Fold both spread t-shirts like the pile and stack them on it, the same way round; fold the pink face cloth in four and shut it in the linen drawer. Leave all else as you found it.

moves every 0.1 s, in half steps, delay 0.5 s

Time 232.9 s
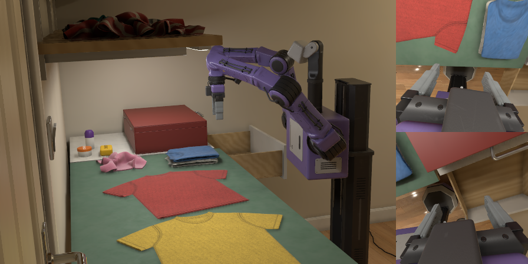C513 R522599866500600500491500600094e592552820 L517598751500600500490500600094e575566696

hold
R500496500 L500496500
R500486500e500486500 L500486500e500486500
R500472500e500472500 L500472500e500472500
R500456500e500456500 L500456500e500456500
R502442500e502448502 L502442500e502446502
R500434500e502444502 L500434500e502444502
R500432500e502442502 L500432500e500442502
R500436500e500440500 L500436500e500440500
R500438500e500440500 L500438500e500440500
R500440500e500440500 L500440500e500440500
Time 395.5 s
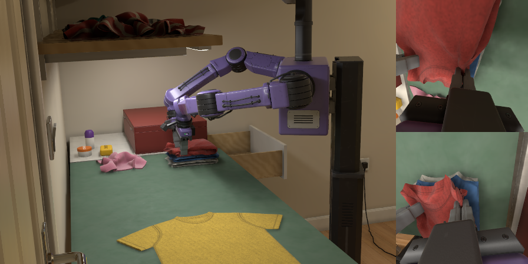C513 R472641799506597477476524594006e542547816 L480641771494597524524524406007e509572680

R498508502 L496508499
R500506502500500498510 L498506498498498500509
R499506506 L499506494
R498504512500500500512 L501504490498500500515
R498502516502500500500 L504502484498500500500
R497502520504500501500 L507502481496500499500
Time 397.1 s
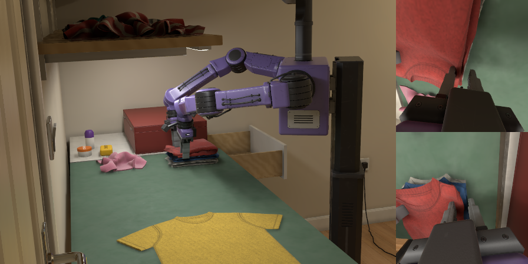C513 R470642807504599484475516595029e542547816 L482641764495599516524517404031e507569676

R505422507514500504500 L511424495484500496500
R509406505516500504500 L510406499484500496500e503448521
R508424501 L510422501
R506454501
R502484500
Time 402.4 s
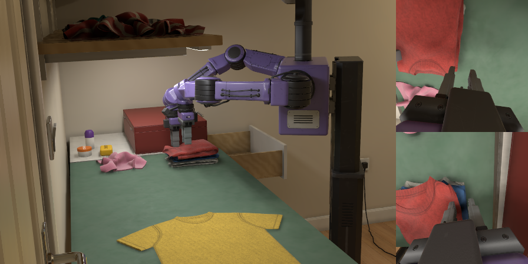C513 R469641805501600493475507597028e541544812 L484626759499600500525501403031e507560679

R513410492504498501500 L478468455500486500500
R530408490506494501504 L475466446500484500507
R562416490506488501500 L474468440500482498500
R594424493508484501504e578404533 L474472438498482498504e494484445
R622440493508480501500e593404539 L473476434498480498500e494488443
R637454491506478501500 L475480432500480500500e497488437
R639470485504474501500 L476484428500478500500e499486435
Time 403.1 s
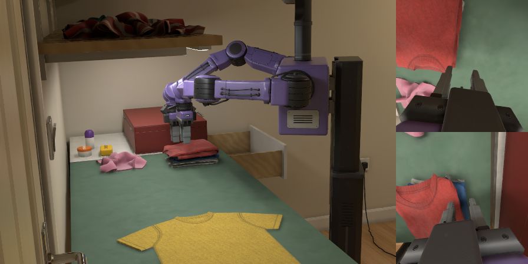C513 R470633805501600494475506597032e543538812 L483624756499600500528501404042e507558675

R636480481502474498504 L476488426500478500505e501486437
R631490476500472498500 L474490428498478500500e502492442
R625494475500472498500 L475492430498480500500
R619498472500474498500 L479496432498480500500
R609498473500476498500 L482496439500482500500
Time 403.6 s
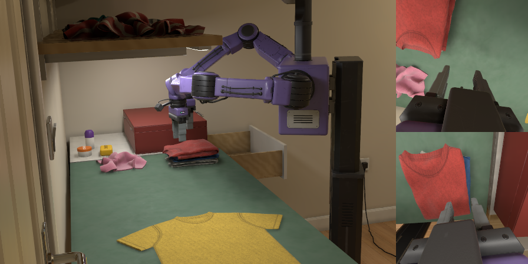C513 R487619804499600499465500594040e558520818 L477618743500600500541500409053e505554664

R578500478 L488498456
L493498475500494500503
R517500494498496498500 L497500492
hold
hold
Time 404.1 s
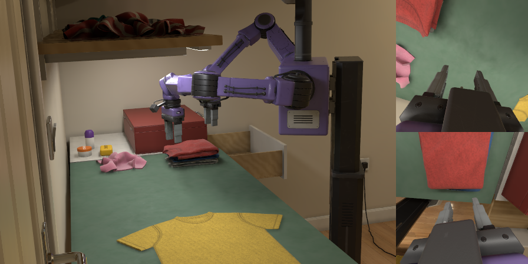C513 R513616799499600500448499585044e576510823 L472616729500600500554500416058e505552652

hold
hold
R500500500
hold
hold
